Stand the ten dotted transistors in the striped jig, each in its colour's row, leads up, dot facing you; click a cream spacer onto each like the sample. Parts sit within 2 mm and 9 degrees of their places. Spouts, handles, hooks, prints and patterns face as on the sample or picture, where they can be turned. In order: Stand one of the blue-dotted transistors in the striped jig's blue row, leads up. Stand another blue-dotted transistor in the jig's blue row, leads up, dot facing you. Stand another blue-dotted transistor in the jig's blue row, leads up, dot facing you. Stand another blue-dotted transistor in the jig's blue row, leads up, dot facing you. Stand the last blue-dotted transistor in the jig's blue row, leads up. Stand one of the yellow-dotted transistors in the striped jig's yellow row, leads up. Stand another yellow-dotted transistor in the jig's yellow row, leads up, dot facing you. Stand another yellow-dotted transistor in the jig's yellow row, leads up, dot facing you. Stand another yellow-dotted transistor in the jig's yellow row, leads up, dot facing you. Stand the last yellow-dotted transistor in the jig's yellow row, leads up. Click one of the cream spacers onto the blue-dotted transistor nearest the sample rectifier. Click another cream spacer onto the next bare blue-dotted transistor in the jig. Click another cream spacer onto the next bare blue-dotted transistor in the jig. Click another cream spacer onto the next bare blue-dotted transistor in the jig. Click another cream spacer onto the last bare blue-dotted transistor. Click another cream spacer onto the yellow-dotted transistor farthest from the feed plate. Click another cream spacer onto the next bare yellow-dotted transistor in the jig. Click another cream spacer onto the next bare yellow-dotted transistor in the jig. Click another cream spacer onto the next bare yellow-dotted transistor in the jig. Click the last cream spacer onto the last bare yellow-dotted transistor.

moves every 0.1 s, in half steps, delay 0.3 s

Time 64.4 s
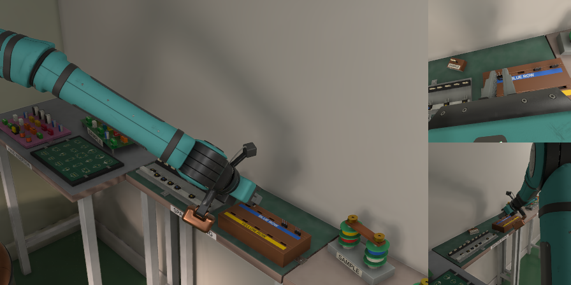C528 R525675506554566552569500428014

R517508485517502481500
hold
hold
hold
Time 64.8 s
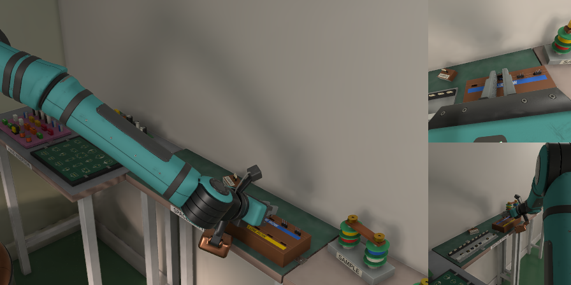C528 R533677499565546561569500427014

hold
hold
hold
hold
R499496504
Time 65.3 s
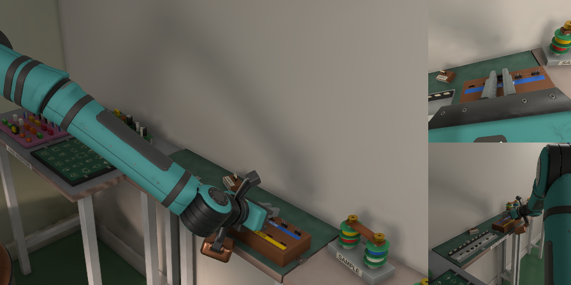C528 R533677499566542562568500427014

R499496506
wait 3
R498504500
R498510500
R498512500
R500510502
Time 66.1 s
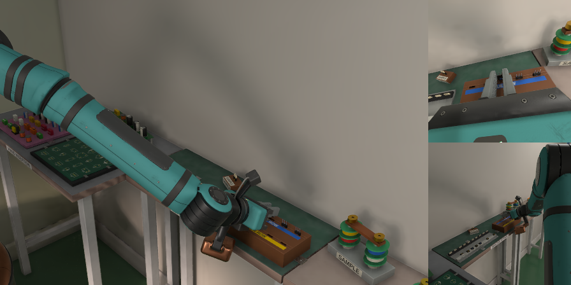C528 R534677499566542562568500427014

R500506502
R500506502
R498508502
R498506502
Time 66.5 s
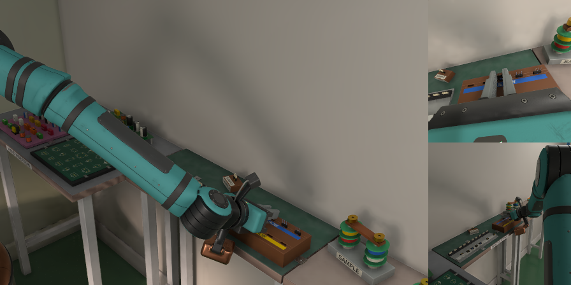C528 R533679499566542562568500427014

R498502502
hold
hold
hold
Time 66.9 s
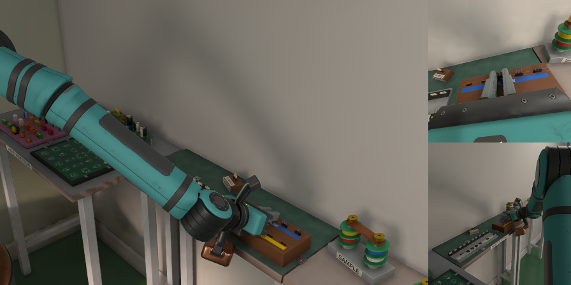C528 R534680499566542562568500427014

R498498502500500502510
R498498502500500502508
hold
hold
R495492497
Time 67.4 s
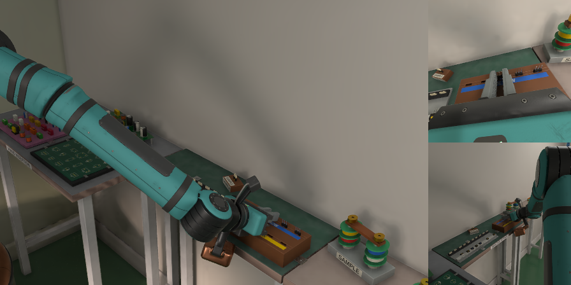C528 R534681499566542562568500427022

R488488492
R476476480496500503500
R462464468490500510500
R447456477481500520500
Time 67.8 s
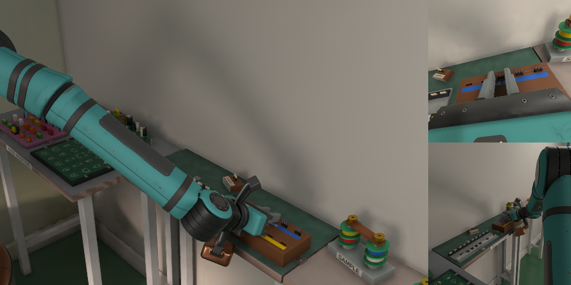C528 R533681499566542562568501427022

R438456505473500527500
R432466537468500534500
R430480560466500537500
R427490568464500539500
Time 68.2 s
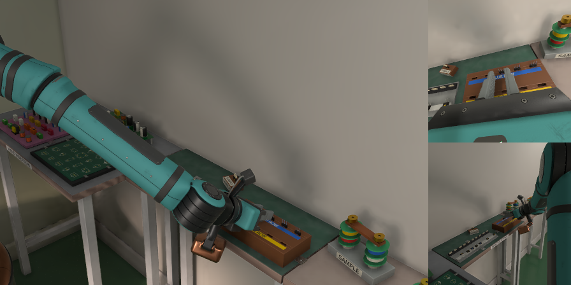C528 R527676495563550559568501427022

R428494570464500539500
R426494573463500539500
R426496573463502539500
R426498573463502539500
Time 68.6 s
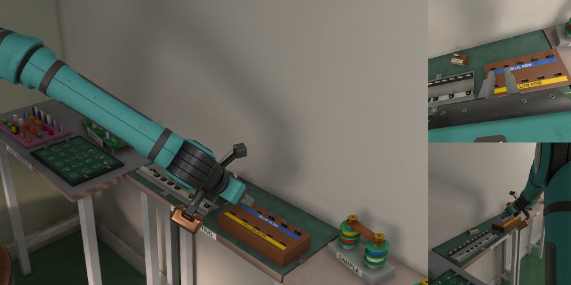C528 R516673504551571548568501427022

R426498571464502539500
R426500571464500539500
R426500571463500539500
R426504571463500539500
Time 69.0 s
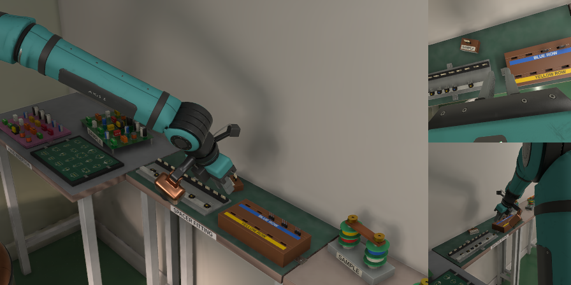C528 R505672516534589532567501426022

R426508571463500539500
R426516571464502539500
R428522570465502541500
R433530567465500541500
